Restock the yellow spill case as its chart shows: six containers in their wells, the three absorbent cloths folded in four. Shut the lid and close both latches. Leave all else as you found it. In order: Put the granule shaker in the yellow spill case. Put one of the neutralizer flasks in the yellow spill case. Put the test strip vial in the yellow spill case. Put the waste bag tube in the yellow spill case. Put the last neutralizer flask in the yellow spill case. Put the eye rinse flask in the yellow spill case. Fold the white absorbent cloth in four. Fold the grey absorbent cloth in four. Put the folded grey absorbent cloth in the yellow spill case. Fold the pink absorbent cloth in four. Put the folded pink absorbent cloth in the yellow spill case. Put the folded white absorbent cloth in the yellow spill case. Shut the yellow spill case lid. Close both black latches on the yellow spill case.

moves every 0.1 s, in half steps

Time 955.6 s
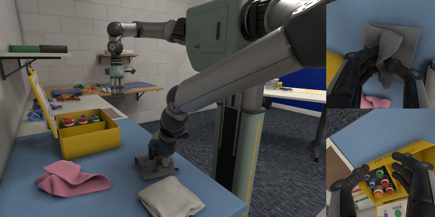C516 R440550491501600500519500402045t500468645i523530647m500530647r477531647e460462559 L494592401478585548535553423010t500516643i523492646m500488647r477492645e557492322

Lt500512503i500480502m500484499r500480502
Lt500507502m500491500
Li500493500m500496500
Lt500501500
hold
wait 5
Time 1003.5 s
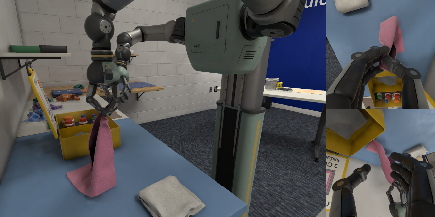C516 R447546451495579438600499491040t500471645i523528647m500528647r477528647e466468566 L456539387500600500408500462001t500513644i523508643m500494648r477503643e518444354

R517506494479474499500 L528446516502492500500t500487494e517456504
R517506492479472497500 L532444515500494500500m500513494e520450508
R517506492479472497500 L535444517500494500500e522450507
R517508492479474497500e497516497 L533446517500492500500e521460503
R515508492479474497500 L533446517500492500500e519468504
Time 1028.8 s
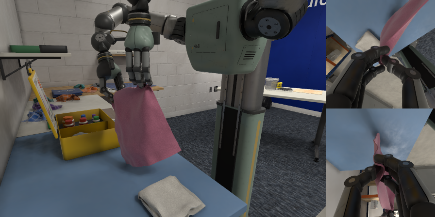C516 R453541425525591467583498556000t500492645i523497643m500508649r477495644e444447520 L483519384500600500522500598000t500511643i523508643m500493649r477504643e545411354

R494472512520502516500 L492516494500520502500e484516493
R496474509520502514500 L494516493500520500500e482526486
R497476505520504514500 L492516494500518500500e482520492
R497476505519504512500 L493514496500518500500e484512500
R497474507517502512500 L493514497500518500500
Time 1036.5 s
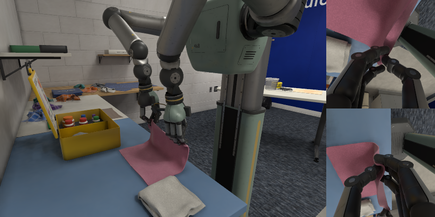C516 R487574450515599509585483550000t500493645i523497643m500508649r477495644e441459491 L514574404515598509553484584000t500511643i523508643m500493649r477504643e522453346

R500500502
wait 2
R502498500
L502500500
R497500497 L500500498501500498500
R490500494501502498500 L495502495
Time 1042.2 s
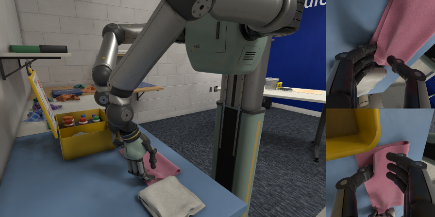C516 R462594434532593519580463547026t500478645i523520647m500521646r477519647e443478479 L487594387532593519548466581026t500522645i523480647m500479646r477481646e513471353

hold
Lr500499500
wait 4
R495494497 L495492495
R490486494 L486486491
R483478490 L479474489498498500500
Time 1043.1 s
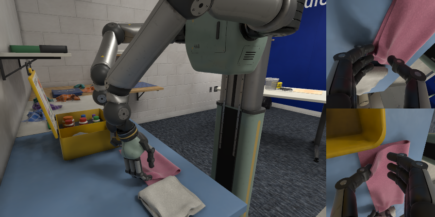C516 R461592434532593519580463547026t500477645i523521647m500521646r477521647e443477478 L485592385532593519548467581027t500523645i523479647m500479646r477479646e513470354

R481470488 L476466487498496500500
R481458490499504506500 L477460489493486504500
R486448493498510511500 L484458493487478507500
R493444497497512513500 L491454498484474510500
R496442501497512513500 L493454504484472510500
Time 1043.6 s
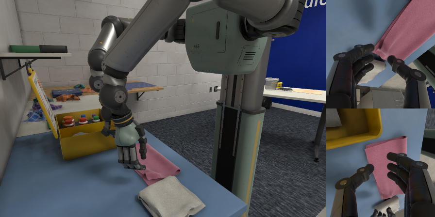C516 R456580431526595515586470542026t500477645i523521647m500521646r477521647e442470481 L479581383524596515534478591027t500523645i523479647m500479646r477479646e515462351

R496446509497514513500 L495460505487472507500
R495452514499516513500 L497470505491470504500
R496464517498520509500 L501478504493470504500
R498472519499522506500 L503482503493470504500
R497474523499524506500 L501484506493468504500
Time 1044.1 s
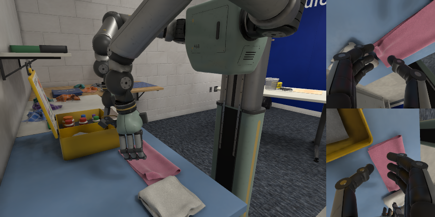C516 R455569435519598510594479526026t500477645i523521647m500521646r477521647e441463492 L478575384516598512507487599027t500523645i523479647m500479646r477479646e519458347

R498474525500526508500e498484535 L503484505494468501500
R499476529499526506500e499482539 L505482505494468501500
R497474530499526506500e501484539 L506482507493468504500
R497474530499526506500e501490541 L504482507493470504500
R497474530500524508500e501490541 L503482505495470503500
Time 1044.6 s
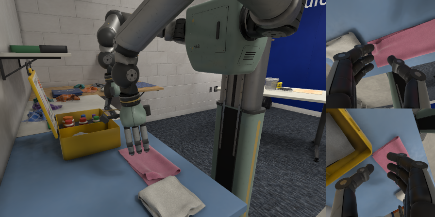C516 R453563443514599505599486502026t500477645i523521647m500521646r477521647e440459504 L479570386510599510478492597027t500523645i523479647m500479646r477479646e522457344

R497474530502524508500 L504482507495468503500
R499474529501524506500 L504484507493468504500
R498474527499526506500 L504484507493470504500
R498474527499526506500 L506482507495470503500
R497474530499526506500 L504482507495468503500
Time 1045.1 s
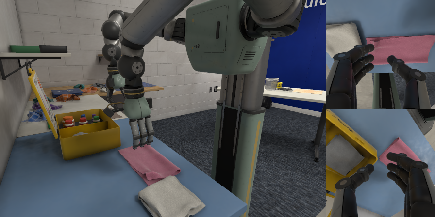C516 R452556450508600502597492478026t500477645i523521647m500521646r477521647e442456515 L479566388504600507450496587027t500523645i523479647m500479646r477479646e524456342

R497474530500526508500 L506482507492468502500
R499474529500524508500 L504482507492468502500
R498474527499524506500e511478528 L504482507495470503500
R498478525499522506500e513468520 L503484505495472503500
R499480523501520506500 L503486505495476503500
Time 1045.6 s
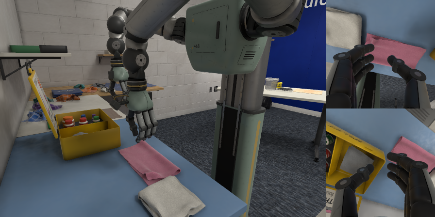C516 R450550458502600500590498457026t500477645i523521647m500521646r477521647e445451525 L480561390501600502428499569027t500523645i523479647m500479646r477479646e524454342

R500484516501514504500 L505490505497482503500
R500488510500510502500 L503492503498488500500
L502496500498494500500
R502498501500502500500 L502498500
R502498500
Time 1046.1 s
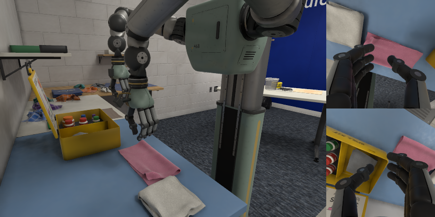C516 R450548460501600500587499451026t500477645i523521647m500521646r477521647e446450528 L480560390500600500423500563027t500523645i523479647m500479646r477479646e524454343

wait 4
R504498499
hold
hold
hold
R502498501 L502500501500494500500t500503500i500497500m500497500r500496500
R501498504500502500500 L501500506500488500500t500507500i500493500m500493500r500493500
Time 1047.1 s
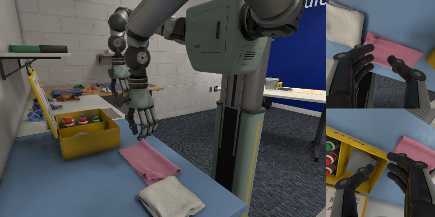C516 R450548460501600500587499451026t500477645i523521647m500521646r477521647e446450528 L480560390500600500422500562028t500523645i523478647m500478646r477478647e524454343

R500498508500506502500 L500500508500482500500t500510500i500490500m500490500r500490500
R498500511500508502500 L500500510500476500500t500511500i500489500m500489500r500489500e492502508
R498500511500508500500 L499500515500470500500t500509500i500492500m500492500
R498500511500508500500 L500500516500466500500
R497500513500508500500 L500502516500466502500
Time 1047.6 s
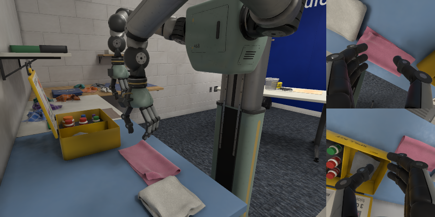C516 R449548462500600500584500446026t500477645i523521647m500521646r477521647e446451531 L479561394500600500409500542052t500536645i523466647m500466647r477466647e522455344

R497498513500508500500 L500502516500466502500
R497498513500508500500 L500500516500466500500
R499500513500508500500 L499500515500464500500
R499500513500510500500 L499502515500464500500
R497500513500510500500 L498502517500466500500
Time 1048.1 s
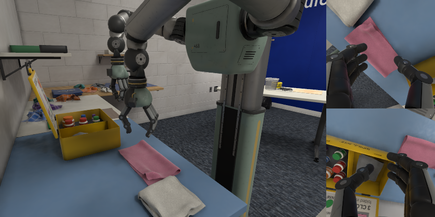C516 R448548466501600500579499439026t500477645i523521647m500521646r477521647e448452535 L478562398500600500400500510054t500537645i523465647m500465647r477465646e520459346

R497498513500508502500 L498502517500466500500
R497498513500508502500 L500502516500464500500
R499500513500508500500 L500502518500464500500
R499500513500508500500 L498502519500466502500e490506511
R497500513500510500500 L498504519500466502500e489494515
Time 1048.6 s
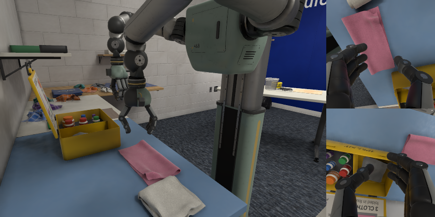C516 R446549470500600500574500433026t500477645i523521647m500521646r477521647e449453539 L477563403500600501403500476054t500537645i523465647m500465647r477465646e517462349

R497498513500510500500 L498504517500466500500e487488522
R497498513500508500500 L498504519500466500500e485498524
R498498511500508500500 L498504519500466500500
R498500511500508500500 L498506519500466500500
R496500511500508502500 L498506519500466500500
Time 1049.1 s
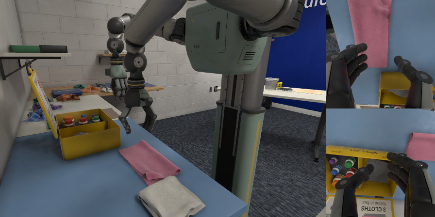C516 R445549473500600500568499427026t500477645i523521647m500521646r477521647e451455542 L476564408500600500416500446054t500537645i523465647m500465647r477465646e514462353

R497500513502510501500 L499506521500464500500
R499498513500510500500 L499508523500464500500
R497498513500508500500e504498509 L498508525500466502500e487504524
R497498513500508500500 L498508525499466502500e484492528
R497500513500508500500 L497510523500466500500e486498526
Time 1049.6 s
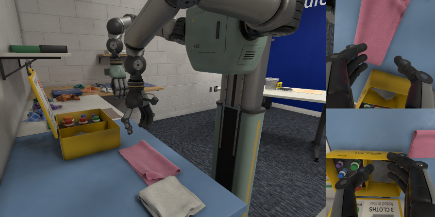C516 R443549477500600500562500421026t500477645i523521647m500521646r477521647e452455546 L474567415500600500438500422054t500537645i523465647m500465647r477465646e510464359

R499500513500508500500 L497510523500466500500
R496498511500508502500 L497508523500464500500
R496498511500510502500 L497508523500466500500
R499500513500510500500 L498510525500466500500
R499500513500508500500 L500510525500466502500e489508525
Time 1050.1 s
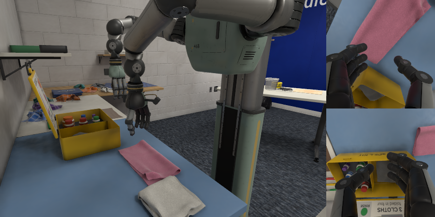C516 R442550480500600500555500416026t500477645i523521647m500521646r477521647e454456549 L473570421501600500467500406054t500537645i523465647m500465647r477465646e507468364

R497500513500508500500 L500510525500464502500e488496529
R497498513500508500500 L497508523500466500500e489504523
R497498513500508500500 L497508523500466500500e490516521
R498500511500510500500e503500505 L497510523500464500500e492520520
R498498511500510500500 L499510521500466500500e490522519
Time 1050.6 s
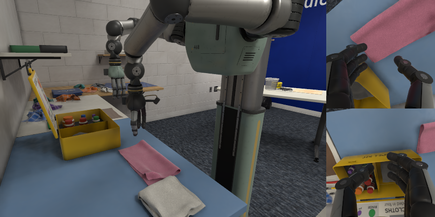C516 R441550484500600500548500412026t500477645i523521647m500521646r477521647e456458552 L472573428500600500500500400054t500537645i523465647m500465647r477465646e504470370

R497498513500508502500 L498508519500466502500e492518516
R499500515502508500500 L498512519500466502500
R499498513500508500500 L496514519500464500500
R496500511500508500500 L494530528498466499500
R497500513500508500500 L488546538496466499500
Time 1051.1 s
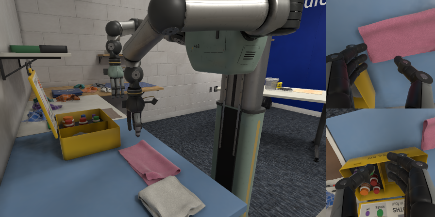C516 R439550488500600500541500409026t500477645i523521647m500521646r477521647e458459555 L470578434501600500532499405054t500537645i523465647m500465647r477465646e503477376

R499500513500508500500 L488550536496470499500
R498498511500508500500 L492542527496474499500
R499498506 L496532517498480500500
R500498502500504502500 L496522511498486500500
L499512504
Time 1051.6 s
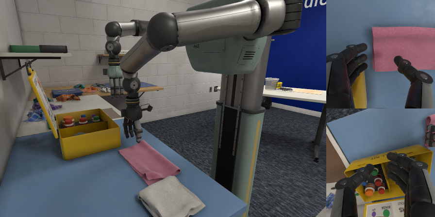C516 R438551490500600500535500407026t500477645i523521647m500521646r477521647e459460557 L467589441503600497552496415054t500537645i523465647m500465647r477465646e501486388

hold
hold
L502504500
L502510500
L502516500
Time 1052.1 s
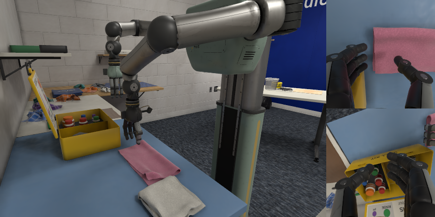C516 R438551490500600500535500406026t500477645i523521647m500521646r477521647e459460557 L467591441503600496553495415054t500537645i523465647m500465647r477465646e501487389

L501522498500500502500
L501524498
L501524498
L501520498
L501514498
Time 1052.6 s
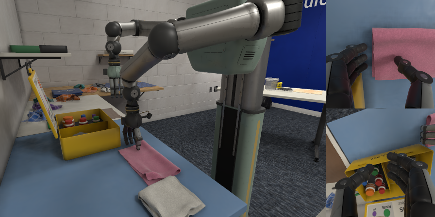C516 R438551490500600500535500406026t500477645i523521647m500521646r477521647e459460557 L466597441502600496553496415054t500537645i523465647m500465647r477465646e502491390

L502506500
hold
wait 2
L502500500
L502502500
L502504500
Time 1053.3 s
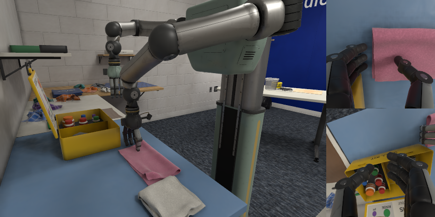C516 R438551490500600500535500406026t500477645i523521647m500521646r477521647e459460557 L466598441502600496553496415054t500537645i523465647m500465647r477465646e502492390

L504504499
L504502499i500499500
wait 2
Lt500496500i500504500m500503500r500503500
Lt500495500i500505500m500505500r500505500
Lt500495500
Lt500495500i500505500m500505500r500505500
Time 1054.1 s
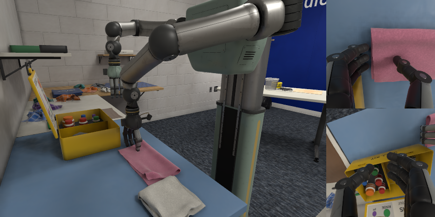C516 R438551490500600500535500406026t500477645i523521647m500521646r477521647e459460557 L466599441502600496553496415048t500534645i523469647m500469647r477469647e502492391

Lt500495500i500505500m500505500r500505500
Lt500494500i500505500m500505500r500505500
Li500505500m500505500r500505500
Lt500494500i500505500m500505500r500505500
L502504500t500494500i500505500m500505500r500505500
